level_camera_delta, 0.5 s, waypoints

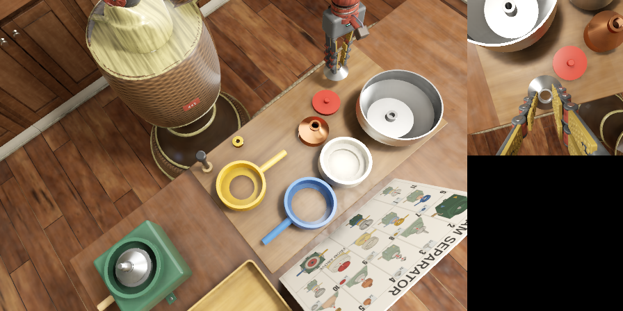R 210 838 578, 7 99 -15, -91 0 -42, 25. Camera 939, -10 94 34, 99 11 0

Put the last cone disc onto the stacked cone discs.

R360452353499542501492
